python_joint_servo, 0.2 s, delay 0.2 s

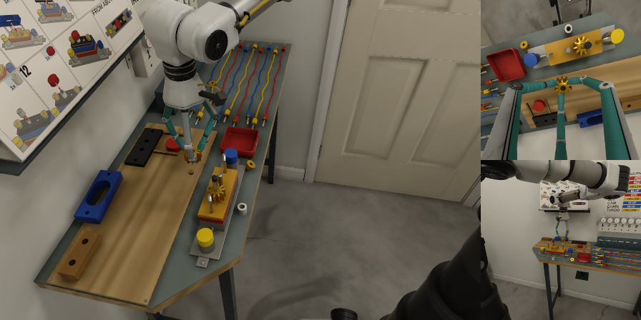R joints 77 49 -92 110 77 -82 17, 549 -213 123, 1 0 -100, 70 71 0, 26, tips 0 -14 198, 19 11 199, -19 11 199. Torso joints 505. Base. Camera 314 303 663, 17 -67 -72, -98 -21 -3
arm.servo_j([1.351, 0.851, -1.613, 1.912, 1.348, -1.426, 0.292])
arm.gripper.move(0.026)
arm.move_thumb(0.000, -0.014, 0.198)
arm.move_index(0.019, 0.011, 0.199)
arm.move_middle(-0.019, 0.011, 0.199)
torso.move(0.505)
base.move(0.000, 0.000, 0.000)

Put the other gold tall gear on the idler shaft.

arm.servo_j([1.351, 0.898, -1.648, 2.137, 1.314, -1.439, 0.330])
arm.gripper.move(0.011)
arm.move_thumb(0.000, -0.001, 0.193)
arm.move_index(0.001, -0.002, 0.192)
arm.move_middle(-0.002, -0.001, 0.193)
